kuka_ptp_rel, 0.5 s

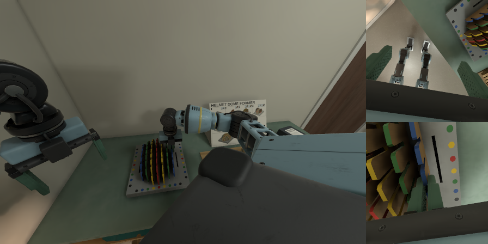R joints 73 60 -62 98 74 -91 74, 471 -376 120, 0 0 -100, -64 -77 0, 5. L joints 116 6 -78 86 -81 104 -98, 431 -31 358, 0 0 -100, 0 -100 0, 110. Torso joints 483. Base. Head -49 34. Camera 116 -66 623, 54 -62 -56, -75 -66 0

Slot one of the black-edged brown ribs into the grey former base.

R: PTP_REL {A1 -0.03, A2 -0.04, A3 -0.01, A4 -0.19, A5 0.01, A6 0.07, A7 -0.16}
R: GRIP(20.4)
